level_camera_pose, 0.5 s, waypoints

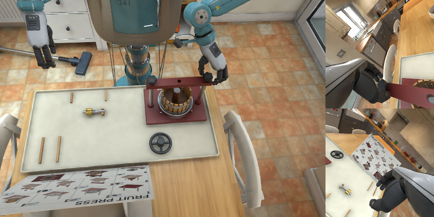R -306 571 481, 0 100 0, 9 0 -100, 39, tips 15 20 124, 22 74 126, 4 73 125. L 204 652 490, 1 100 1, -78 0 63, 40, tips 15 -19 125, 21 -74 125, 4 -74 125. Base. Camera 860, 6 88 48, 100 -6 0
R424643370500600500509500400039t500500500i500500500m500500500 L551663373501600501422500563040t500500500i500500500m500500500 B500500500

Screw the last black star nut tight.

Rt500499500 L551663373499600502404500472040
